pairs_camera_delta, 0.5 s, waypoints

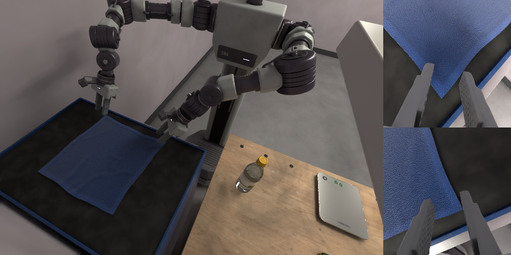R -394 -68 756, -35 84 42, -80 -50 34, 35. L -135 42 704, -69 55 48, -17 -76 63, 36. Camera 613, 9 -65 -76

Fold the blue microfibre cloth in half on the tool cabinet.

R: position x=-4 y=+29 z=+29 | L: position x=-6 y=+20 z=+22 rotation rx=+0.0 ry=-0.1 rz=+0.0
